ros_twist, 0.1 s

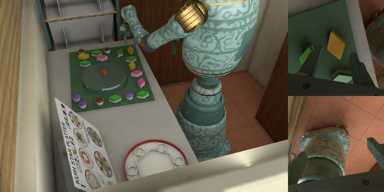R 294 -175 -7, 0 1 -100, 0 -100 -1, 110. L 518 55 72, 0 -1 -100, -96 -29 1, 50. Base. Camera -421 1286 1034, 42 -61 -67, -83 -56 0

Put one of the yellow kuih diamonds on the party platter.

right_twist: {linear: {x: 0.000, y: 0.000, z: 0.000}, angular: {x: 0.00, y: 0.00, z: 0.00}}
right_gripper: {position: 0.110}
left_twist: {linear: {x: 0.002, y: 0.003, z: -0.007}, angular: {x: 0.00, y: 0.00, z: 0.00}}
left_gripper: {position: 0.050}
cmd_vel: {linear: {x: 0.000, y: 0.000}, angular: {z: 0.00}}
